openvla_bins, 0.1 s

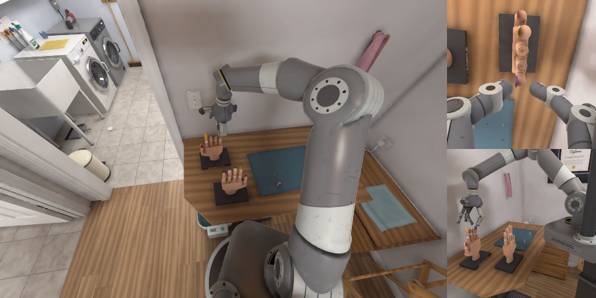R -18 -96 825, -10 56 82, -20 -82 54, 22, tips 0 -24 175, 30 103 173, 0 21 178, -30 97 175. Base. Head 20 54. Camera 879, 0 -59 -81

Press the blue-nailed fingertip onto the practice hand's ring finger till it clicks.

135 124 116 128 128 128 46 128 128 128 128 132 124 128 128 128 128 130 126 128 128 128 128 128
